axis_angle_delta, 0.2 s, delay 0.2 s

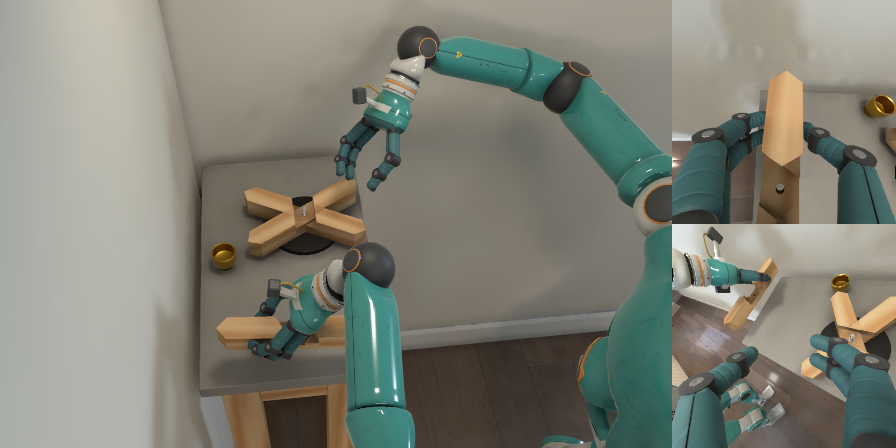R 578 -247 180, 24 73 -63, 74 -56 -36, 57, tips 0 -38 146, 12 36 147, -12 36 146. L 667 38 98, 66 14 -73, 29 -96 8, 32, tips 0 24 145, 12 -25 146, -12 -25 147. Base. Camera 417 574 1047, 15 -62 -77, -97 -24 0

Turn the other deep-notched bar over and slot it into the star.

right position: 0.0 3.0 4.9; rotation: 0.53 0.68 -0.50 37.9; gripper: 5.7; thumb: 0.0 0.0 0.0; index: 0.0 0.0 0.0; middle: 0.0 0.0 0.0
left position: 1.9 -2.5 4.9; rotation: -0.98 -0.03 0.19 29.1; gripper: 1.7; thumb: 0.0 -2.9 -1.3; index: 0.0 2.4 -0.9; middle: 0.0 2.4 -0.9
base: 0.0 0.0 0.0
